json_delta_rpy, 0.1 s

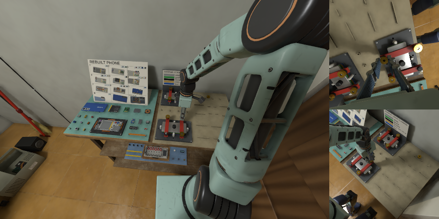R 439 25 77, 0 -1 -100, -98 18 0, 25. Base. Head 0 49. Camera -2 135 639, 66 0 -75, 0 -100 0

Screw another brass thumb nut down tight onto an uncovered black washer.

{"arm": {"rotation": {"roll": 0.1, "pitch": -0.1, "yaw": -12.5}, "grip": 0.15}}
